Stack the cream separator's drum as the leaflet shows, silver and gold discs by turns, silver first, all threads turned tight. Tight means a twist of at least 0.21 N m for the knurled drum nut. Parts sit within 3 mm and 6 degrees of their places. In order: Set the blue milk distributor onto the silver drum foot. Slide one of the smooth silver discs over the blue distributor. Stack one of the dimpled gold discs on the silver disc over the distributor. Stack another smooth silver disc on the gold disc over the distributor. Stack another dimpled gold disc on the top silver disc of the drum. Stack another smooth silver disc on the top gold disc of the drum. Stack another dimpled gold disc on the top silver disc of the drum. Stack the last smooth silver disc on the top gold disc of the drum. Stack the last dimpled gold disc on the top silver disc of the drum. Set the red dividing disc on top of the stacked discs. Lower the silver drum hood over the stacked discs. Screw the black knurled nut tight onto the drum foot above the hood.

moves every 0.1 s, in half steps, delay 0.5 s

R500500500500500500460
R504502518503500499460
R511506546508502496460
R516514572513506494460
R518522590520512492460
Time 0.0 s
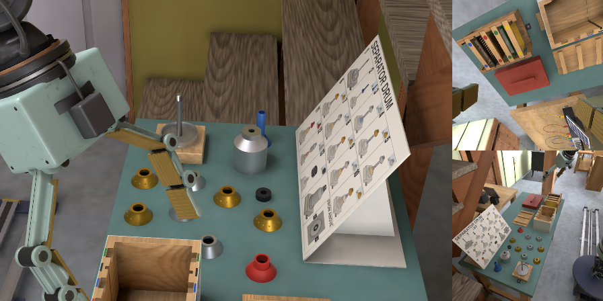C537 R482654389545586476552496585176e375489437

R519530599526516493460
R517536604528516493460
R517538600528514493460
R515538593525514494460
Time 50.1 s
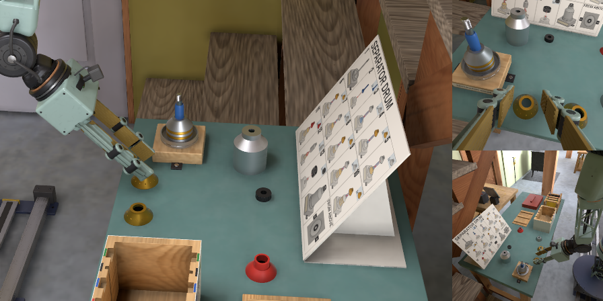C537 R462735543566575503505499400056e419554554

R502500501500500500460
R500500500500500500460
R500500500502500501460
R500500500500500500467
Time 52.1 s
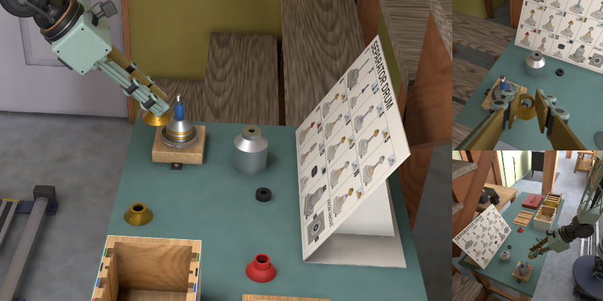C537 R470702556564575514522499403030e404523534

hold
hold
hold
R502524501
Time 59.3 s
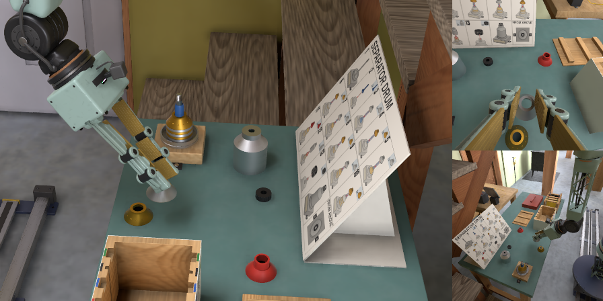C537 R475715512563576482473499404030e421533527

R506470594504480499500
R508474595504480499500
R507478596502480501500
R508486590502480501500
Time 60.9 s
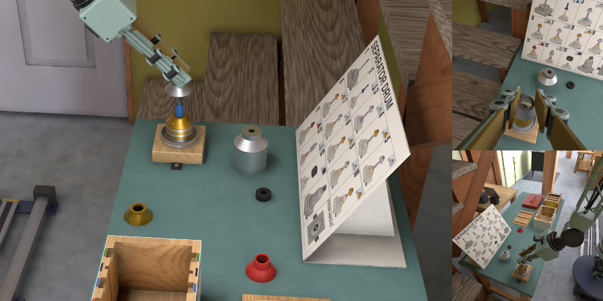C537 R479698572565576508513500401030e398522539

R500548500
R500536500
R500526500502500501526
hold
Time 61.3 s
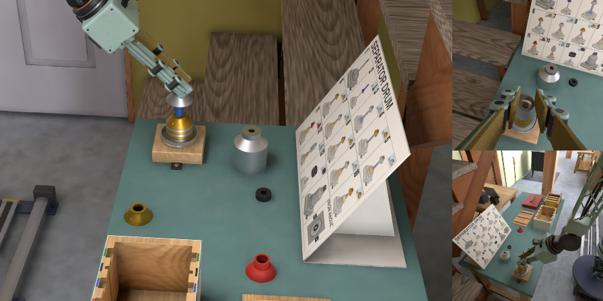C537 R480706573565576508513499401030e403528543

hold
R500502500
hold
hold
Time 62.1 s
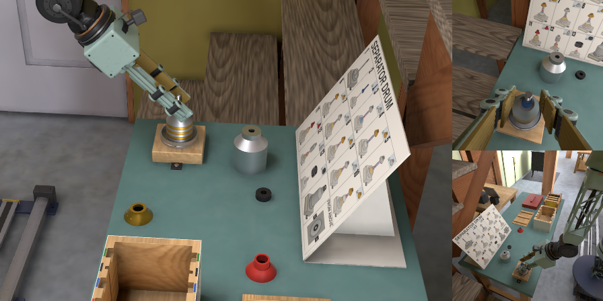C537 R480718573565575509513500401056e409538549

R449452454500508500500
R450472428497518501500
R454492409497524501500
R462508401497526501500
R471524398497526501500
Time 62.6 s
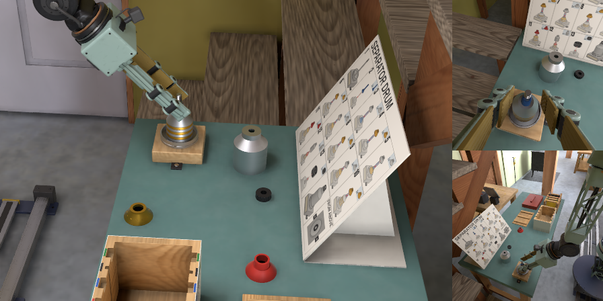C537 R477714572565575509513500401056e407536548

R474532397497526501500
R476536396497526501500
R479542399496526501500
R482546404496526501500
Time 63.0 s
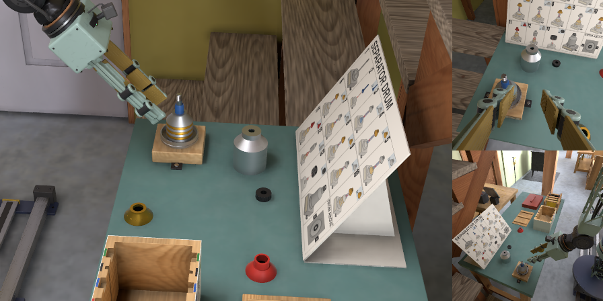C537 R467709555565576501501501400056e401528544

R488546417496524499500
R492540440498516499500
R498534465497510501500
R501520481
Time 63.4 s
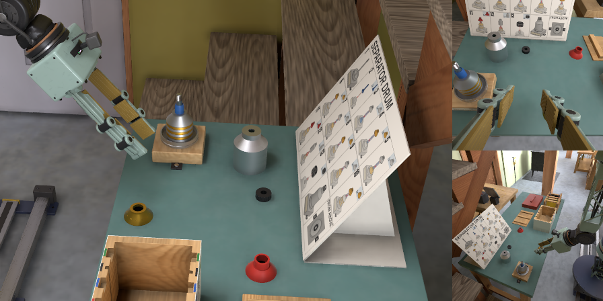C537 R461716533564576490483501401056e407532543

hold
hold
hold
R506518500
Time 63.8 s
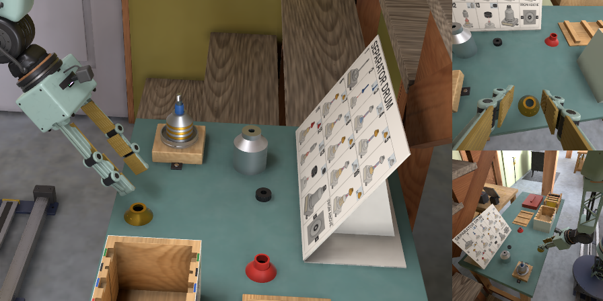C537 R459725518562576482470501405056e418542544

R513534498
R518542496
R515538495
R510530495
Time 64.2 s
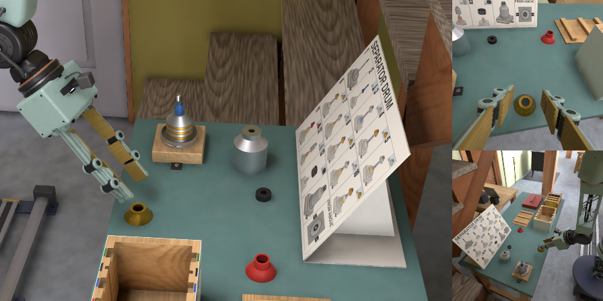C537 R459726517562576480469500405056e420545545

R507520498
R502508501
R500504500
hold
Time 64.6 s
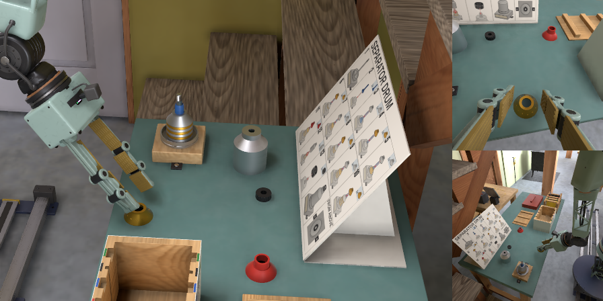C537 R462733516561576479468500405056e424551546

R500500500500500500460
R500500500500500500460
R500500500500500500460
hold
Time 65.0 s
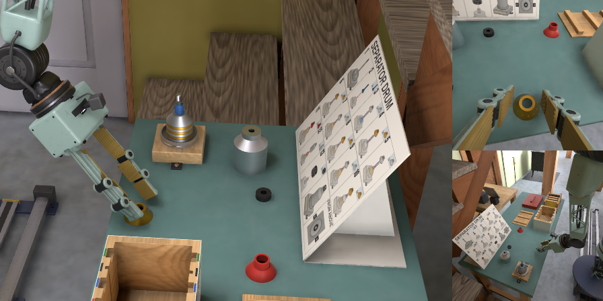C537 R463737516562576479469500405056e428556547

R500500500500500500460
R500500500500500500469
hold
hold
R501472504
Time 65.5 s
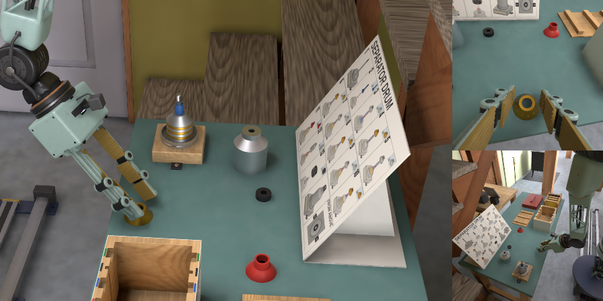C537 R463737516562576480469500405044e428557547

R503442510
R507424528500492500500
R514422548500484500500
R520422563500482500500
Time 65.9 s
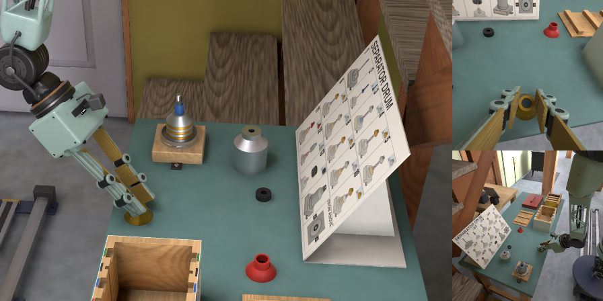C537 R463737516562576480469500405030e428557547

R521428570500482500500
R523436577500480500500
R524440581503478499500
R525444584503478499500
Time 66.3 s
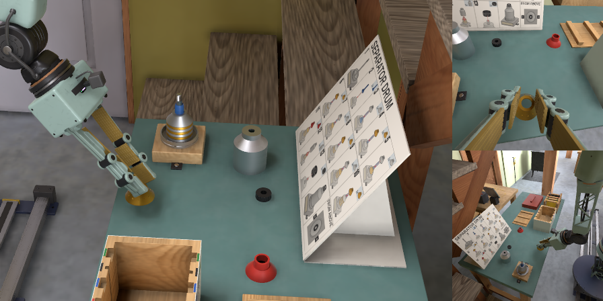C537 R464725520562576482473500404030e421545543

R528452587503478499500
R527458589503478499500
R528466591503480499500
R527480589503480499500
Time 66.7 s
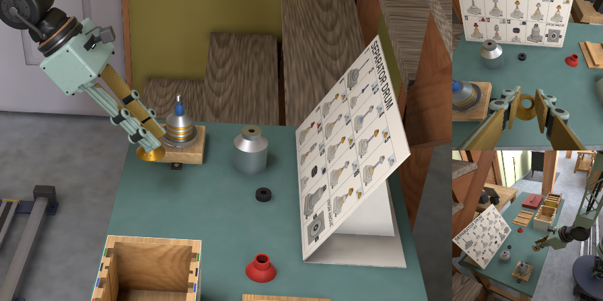C537 R469709536564576490486499401030e408529538

R525494584503480499500
R520504563503486499500
R513506541
R506506517
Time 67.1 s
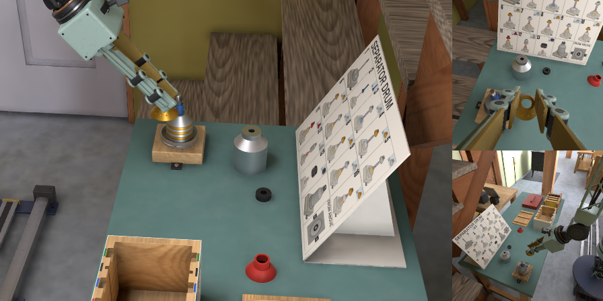C537 R474699555565576500502499400030e399521535

R503502503503498499500
R501500498
hold
R500504500
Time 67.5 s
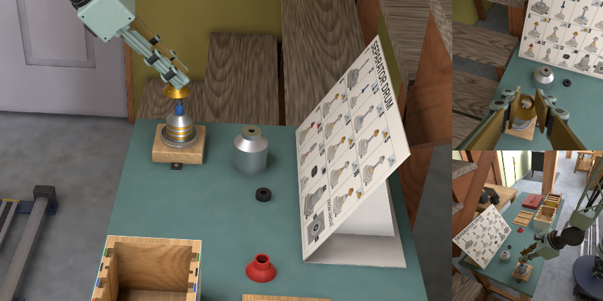C537 R479698571564576507512499401030e398521538

R500520500
R502540501
R502552501
R500554500
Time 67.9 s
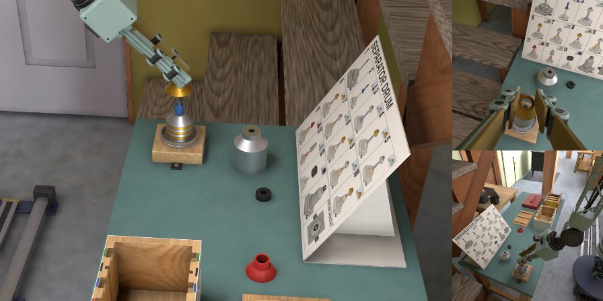C537 R480698572565576508513500401030e398522538

R500550500
R502542501
R498530499
R498520499499500502526
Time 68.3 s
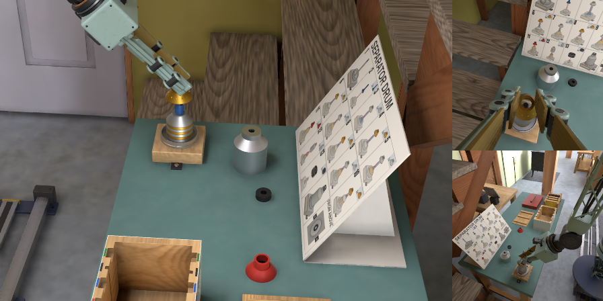C537 R480704572565576508513500401030e401525541

R500512500
hold
hold
hold
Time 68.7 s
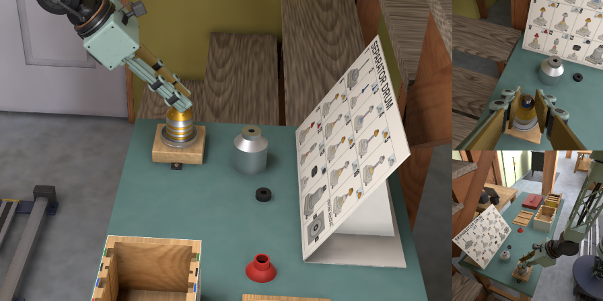C537 R480714573565576508513500401030e406534547

hold
hold
hold
R486476493
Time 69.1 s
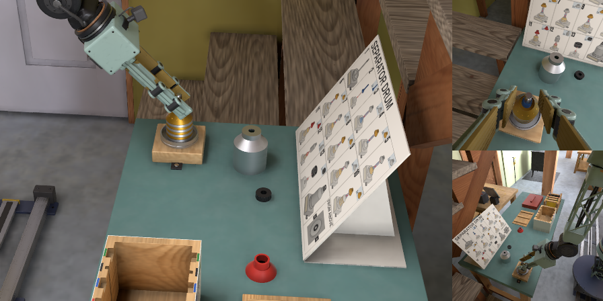C537 R480716573564576508513499401053e408536548

R473454482
R474442454501504498500
R490454428501508498500
R512470409500510500500
R527486401498512499500
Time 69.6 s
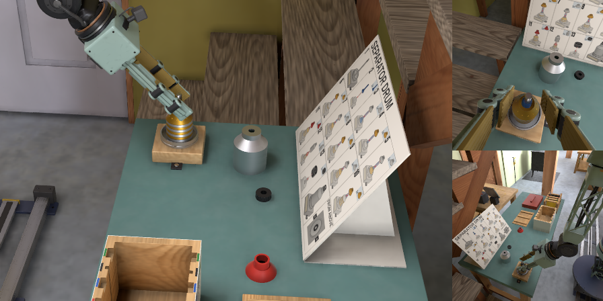C537 R480716572564576508513499401056e408536548

R538500401499512497500
R539508404499512497500
R546514404499514497500
R547518406498514499500
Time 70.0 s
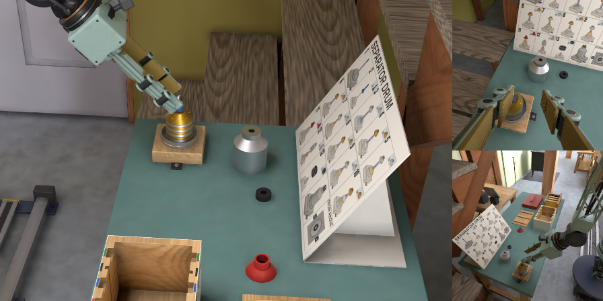C537 R476705561565575507510500400056e403526540

R546518408497514497500
R548520409497512497500
R548524409499512497500
R550526410499512497500
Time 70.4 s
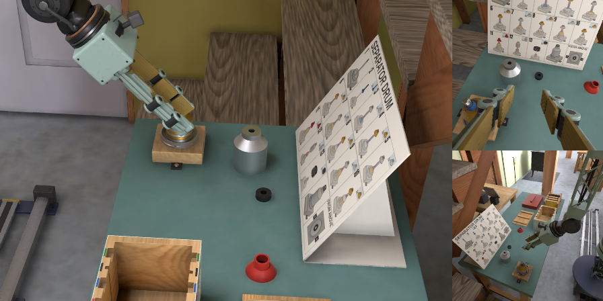C537 R484705539566575502502501400056e411524528

R551526414497512497500
R552528415497514497500
R552530415499514497500
R552534417499512497500
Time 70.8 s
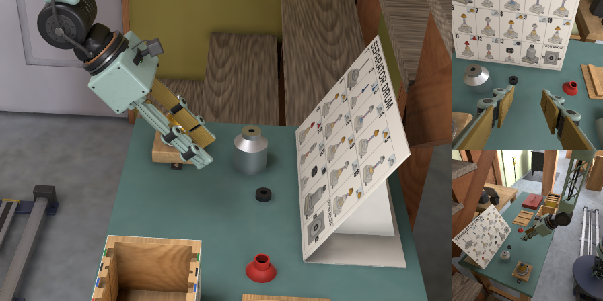C537 R494709519567574496493500400056e423528517

R549536424499510496500
R544536433499510496500
R532530452
R521524471498504499500
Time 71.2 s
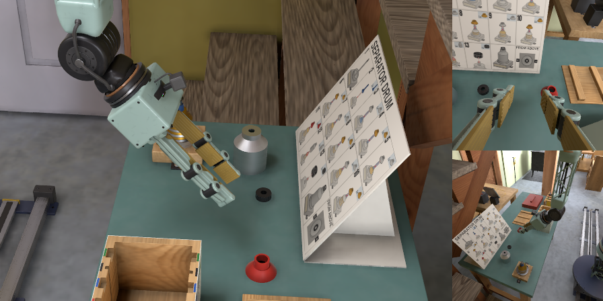C537 R506715500567573489484500401056e434535506

R511512487
hold
hold
hold
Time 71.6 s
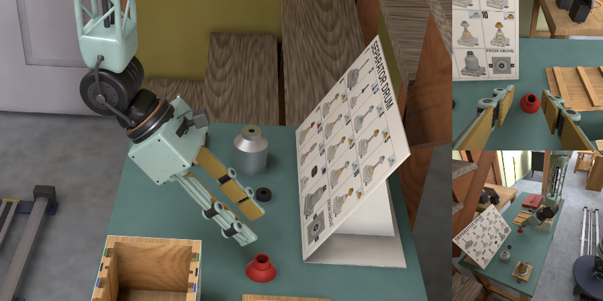C537 R516723484567572485477501403056e445543494

R506518500
R513534498
R518544496
R518540498
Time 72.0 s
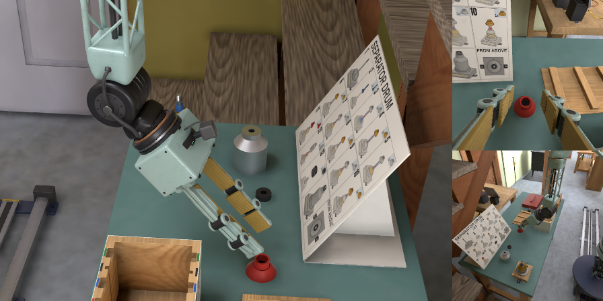C537 R518725481567572484476500403056e449546492

R513532498
R509520499
R503506499
hold
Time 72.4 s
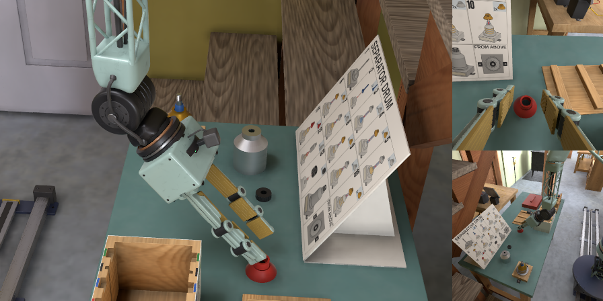C537 R520730481567572483476500403056e451550492

R500500500
R500500500500500500460
R500500500500500500460
R500500500500500500460
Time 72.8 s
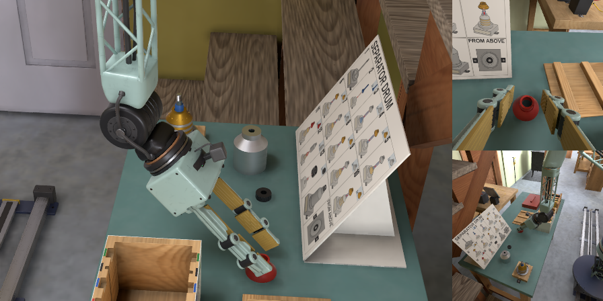C537 R522736481567572483476500403056e455557492

R500500500500500500460
R500500500500500500465
hold
hold
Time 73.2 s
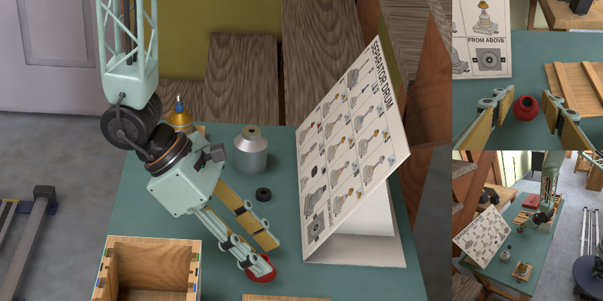C537 R522736480567572483476500403054e456557492

hold
R497472508
R491446518500498500500
R479432541500494500500
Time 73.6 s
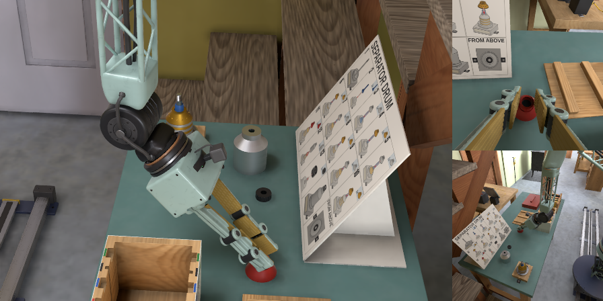C537 R522736480567572483476500403029e456557492

R471438562500490500500
R466442577498488499500
R461450584500488500500
R460458587500488500500
R460460587500486500500
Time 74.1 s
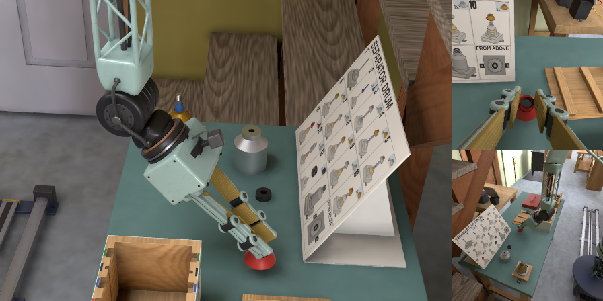C537 R521728484568572484477500403029e452552493

R459464589501486503500
R459464589501486503500
R458466591502486501500
R458468591502486501500
